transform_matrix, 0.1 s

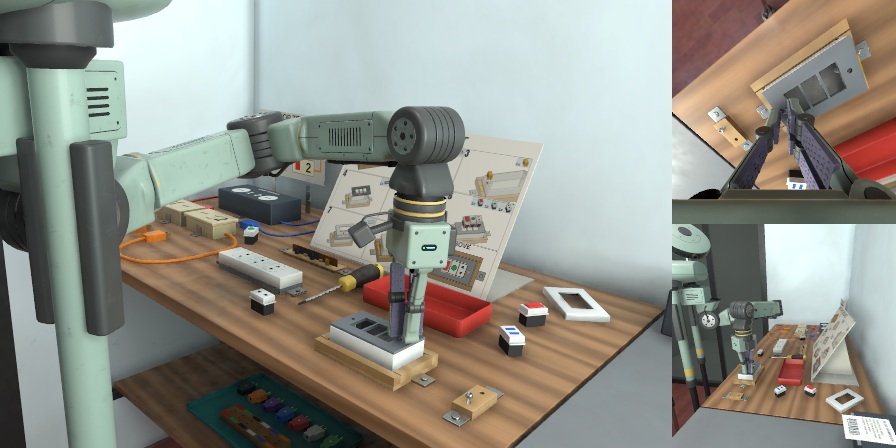R 398 -382 62, -1 0 -100, 84 55 0, 8. Base. Camera -281 -521 384, 91 33 -27, 35 -94 4
matrix: -0.549 0.836 -0.005 0.398 0.836 0.549 0.005 -0.382 0.007 -0.002 -1.000 0.062; gripper: 0.008
base: 0.000 0.000 0.000

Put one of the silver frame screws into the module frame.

matrix: -0.073 0.997 0.000 0.395 0.997 0.073 0.006 -0.384 0.006 0.000 -1.000 0.062; gripper: 0.007
